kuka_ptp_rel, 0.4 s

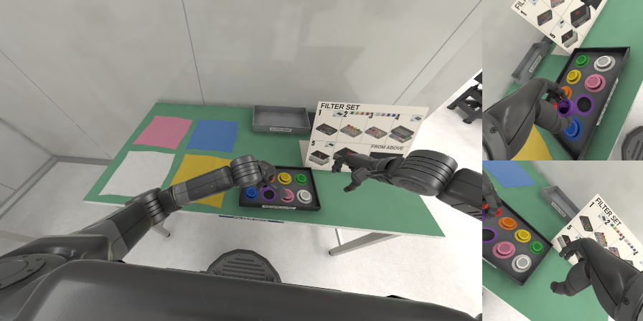R joints 61 82 -73 131 52 -56 49, 381 -299 171, 0 1 -100, 98 18 1, 58, tips 15 10 125, 24 83 126, 6 83 126, -10 40 66, -21 39 59. L joints 38 15 -62 114 19 -86 40, 380 -47 93, 0 0 -100, -86 52 0, 35, tips 15 -21 124, 24 -71 125, 5 -71 125, -10 -43 55, -22 -42 51. Torso joints 367. Base. Head 6 52. Camera 67 5 633, 61 7 -79, 10 -99 0

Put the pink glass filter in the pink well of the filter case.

R: PTP_REL {A1 0.02, A2 -0.08, A3 0.02, A4 0.04, A5 -0.05, A6 -0.13, A7 0.07}
R: GRIP(58.4)
L: PTP_REL {A1 -1.70, A2 -2.62, A3 -3.04, A4 -5.61, A5 -3.57, A6 4.44, A7 0.50}
L: GRIP(20.0)
